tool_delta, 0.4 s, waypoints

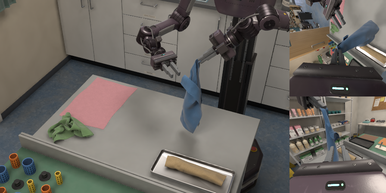R 116 924 1325, 45 14 -88, -89 0 -46, 24. L 213 799 1242, -77 64 0, 62 74 -26, 2. Base. Camera 2069, -1 62 78, 100 1 0

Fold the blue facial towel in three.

R499501500 L500500500500501500498 B500500500
